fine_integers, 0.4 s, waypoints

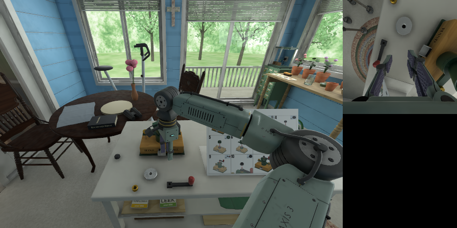R 654 74 128, 0 1 -100, 86 50 0, 38. Base. Camera 246 10 551, 86 10 -50, 12 -99 0
65414,7372,12847,-15609,-27178,-96,3820,0,0,0

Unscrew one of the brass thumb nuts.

78346,3919,16316,-21604,-22827,-18,3821,1,-3,-1
